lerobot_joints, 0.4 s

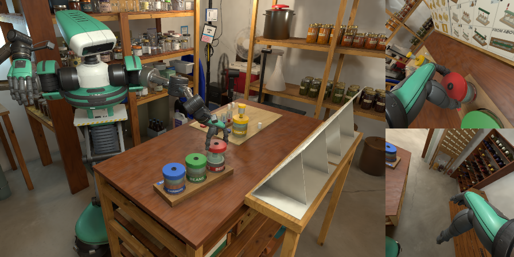R joints 99 64 -47 128 -94 109 -122, 376 -211 358, 0 0 -100, 100 0 0, 96, tips 15 -12 123, 21 106 124, 4 106 125, -13 107 122, -28 104 102. L joints 89 40 -75 51 44 -110 107, 591 462 147, 0 0 -100, 26 -97 0, 78, tips 15 -2 126, 24 -95 127, 6 -94 125, -10 -43 56, -22 -42 51. Torso joints 285. Base. Camera 1440 76 686, -85 28 -45, 31 95 0
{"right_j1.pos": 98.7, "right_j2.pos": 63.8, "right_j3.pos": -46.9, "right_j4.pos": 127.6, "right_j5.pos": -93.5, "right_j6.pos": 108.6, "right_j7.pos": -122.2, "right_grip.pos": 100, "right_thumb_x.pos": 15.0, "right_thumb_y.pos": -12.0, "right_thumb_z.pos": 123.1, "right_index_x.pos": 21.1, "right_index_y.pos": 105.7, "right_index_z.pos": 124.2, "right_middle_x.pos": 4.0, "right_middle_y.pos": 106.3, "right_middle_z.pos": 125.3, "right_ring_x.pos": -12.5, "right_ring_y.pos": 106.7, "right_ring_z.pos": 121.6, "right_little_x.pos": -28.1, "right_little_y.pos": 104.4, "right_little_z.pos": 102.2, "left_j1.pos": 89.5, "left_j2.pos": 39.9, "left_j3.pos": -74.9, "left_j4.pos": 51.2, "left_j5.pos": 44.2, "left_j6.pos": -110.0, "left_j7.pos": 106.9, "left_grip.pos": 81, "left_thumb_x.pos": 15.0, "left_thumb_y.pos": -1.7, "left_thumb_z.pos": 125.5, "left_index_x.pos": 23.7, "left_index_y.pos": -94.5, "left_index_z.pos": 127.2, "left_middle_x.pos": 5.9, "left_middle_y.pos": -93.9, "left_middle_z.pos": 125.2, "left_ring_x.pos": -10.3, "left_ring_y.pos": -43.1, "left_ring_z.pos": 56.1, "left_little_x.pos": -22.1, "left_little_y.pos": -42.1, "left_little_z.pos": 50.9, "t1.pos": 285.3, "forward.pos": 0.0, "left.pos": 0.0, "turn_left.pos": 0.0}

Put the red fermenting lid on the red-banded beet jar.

{"right_j1.pos": 98.7, "right_j2.pos": 63.8, "right_j3.pos": -46.9, "right_j4.pos": 127.6, "right_j5.pos": -93.6, "right_j6.pos": 108.7, "right_j7.pos": -122.2, "right_grip.pos": 100, "right_thumb_x.pos": 14.9, "right_thumb_y.pos": -12.0, "right_thumb_z.pos": 123.1, "right_index_x.pos": 21.1, "right_index_y.pos": 105.6, "right_index_z.pos": 124.2, "right_middle_x.pos": 3.9, "right_middle_y.pos": 106.3, "right_middle_z.pos": 125.3, "right_ring_x.pos": -12.6, "right_ring_y.pos": 106.7, "right_ring_z.pos": 121.6, "right_little_x.pos": -28.2, "right_little_y.pos": 104.3, "right_little_z.pos": 102.2, "left_j1.pos": 87.8, "left_j2.pos": 40.0, "left_j3.pos": -74.7, "left_j4.pos": 51.5, "left_j5.pos": 44.0, "left_j6.pos": -108.8, "left_j7.pos": 107.9, "left_grip.pos": 65, "left_thumb_x.pos": 16.5, "left_thumb_y.pos": -50.0, "left_thumb_z.pos": 118.0, "left_index_x.pos": 22.5, "left_index_y.pos": -75.3, "left_index_z.pos": 128.8, "left_middle_x.pos": 5.9, "left_middle_y.pos": -64.2, "left_middle_z.pos": 119.3, "left_ring_x.pos": -10.6, "left_ring_y.pos": -42.6, "left_ring_z.pos": 55.9, "left_little_x.pos": -21.6, "left_little_y.pos": -41.7, "left_little_z.pos": 51.2, "t1.pos": 285.3, "forward.pos": -0.2, "left.pos": -0.1, "turn_left.pos": 0.0}
